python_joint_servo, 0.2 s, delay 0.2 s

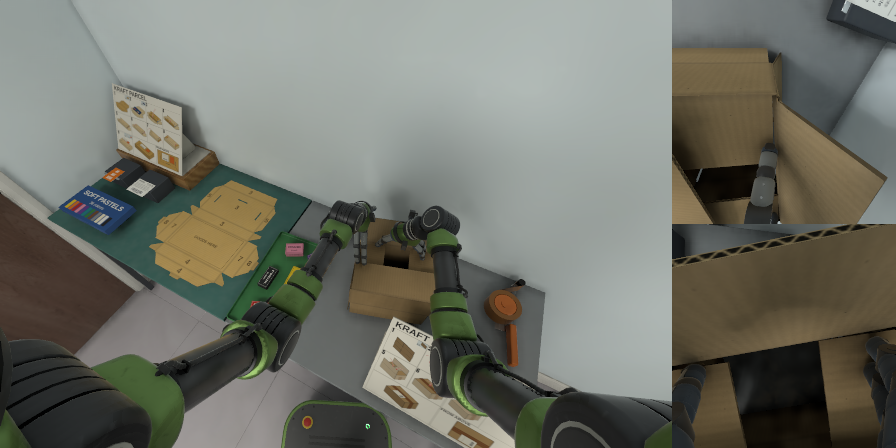R joints 2 16 80 38 -80 95, 620 -182 204, 17 -5 -98, -21 -98 1, 126, tips 0 -75 145, 12 74 146, -12 74 147. L joints -24 25 68 3 -43 -165, 654 -74 224, 7 -28 -96, 97 -21 13, 126, tips 0 101 128, 12 -100 130, -12 -103 128. Torso joints 836. Base. Camera 107 3 1032, 59 3 -81, 6 -100 0
right.servo_j([0.041, 0.282, 1.390, 0.658, -1.404, 1.654])
right.gripper.move(0.126)
right.move_thumb(0.000, -0.075, 0.145)
right.move_index(0.012, 0.074, 0.146)
right.move_middle(-0.012, 0.074, 0.147)
left.servo_j([-0.421, 0.430, 1.185, 0.056, -0.752, -2.878])
left.gripper.move(0.126)
left.move_thumb(0.000, 0.101, 0.128)
left.move_index(0.012, -0.100, 0.130)
left.move_middle(-0.012, -0.103, 0.128)
torso.move(0.836)
base.move(0.000, 0.000, 0.000)

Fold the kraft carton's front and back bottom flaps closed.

right.servo_j([0.042, 0.280, 1.387, 0.663, -1.401, 1.654])
right.move_middle(-0.012, 0.071, 0.148)
left.servo_j([-0.431, 0.426, 1.206, 0.007, -0.845, -2.770])
left.move_thumb(0.000, 0.103, 0.127)
left.move_index(0.012, -0.101, 0.131)
left.move_middle(-0.012, -0.103, 0.129)
